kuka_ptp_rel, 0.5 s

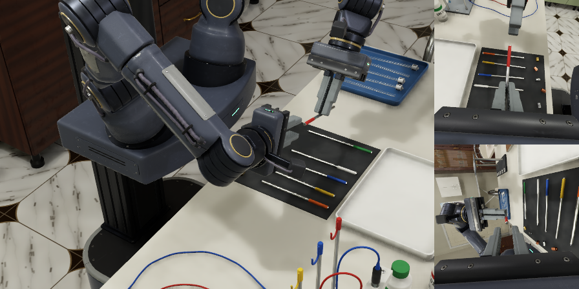R joints 20 28 2 95 46 81 -36, 460 -162 145, 0 94 -34, 0 -34 -94, 20. L joints 23 51 68 97 -39 52 -35, 460 -42 116, 1 -64 -77, -100 -4 2, 5. Torso joints 397. Camera 938 -1023 896, -47 62 -62, 82 57 -5

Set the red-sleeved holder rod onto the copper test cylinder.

R: PTP_REL {A1 -0.56, A2 0.10, A3 0.27, A4 0.69, A5 0.33, A6 -1.09, A7 -0.07}
L: PTP_REL {A1 0.56, A2 0.46, A3 0.60, A4 0.16, A5 -0.10, A6 -0.18, A7 -1.89}
L: GRIP(0.3)
